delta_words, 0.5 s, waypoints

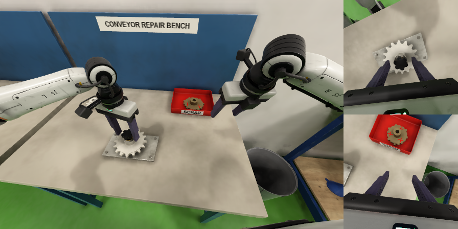R 200 331 340, -3 93 37, 100 0 10, 76. L -175 404 293, 0 100 0, -94 0 34, 71. Base. Head -9 45. Camera 497, 0 71 71, 100 0 0

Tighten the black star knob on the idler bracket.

L left 29 up 54 near 5 tipaway 3 tipleft 1
